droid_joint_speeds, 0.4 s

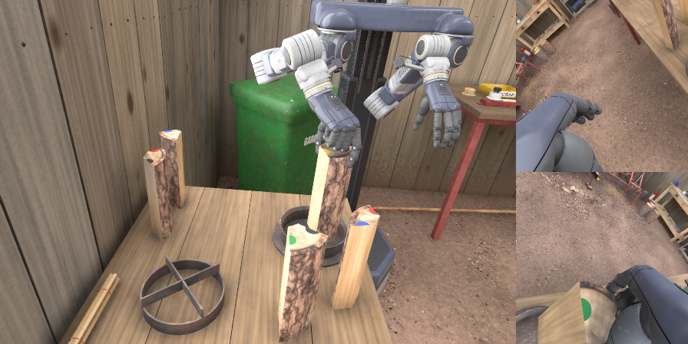R joints 51 86 -66 57 94 -77 -36, 619 -346 266, 0 0 -100, 78 62 0, 46, tips 15 4 125, 15 85 126, 6 45 63, -10 43 56, -22 42 51. L joints -71 58 41 100 -55 -99 2, 465 -38 254, 0 0 -100, -100 0 0, 96, tips 15 12 123, 21 -106 124, 4 -106 125, -13 -107 122, -28 -104 102. Torso joints 551. Base. Camera 1267 -598 586, -87 11 -48, 10 99 5

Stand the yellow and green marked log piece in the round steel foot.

[-0.06, 0.00, -0.01, 0.00, -0.03, 0.03, 0.05, 0.68, 0.000, 0.000, 0.000, 0.000, 0.000, 0.000, 0.000, 0.000, 0.000, 0.000, 0.000, 0.000, 0.000, 0.000, 0.000, 0.00, 0.00, 0.00, 0.00, 0.00, 0.00, 0.00, 0.00, 0.000, 0.000, 0.000, 0.000, 0.000, 0.000, 0.000, 0.000, 0.000, 0.000, 0.000, 0.000, 0.000, 0.000, 0.000, 0.001, 0.000, 0.000, 0.000]
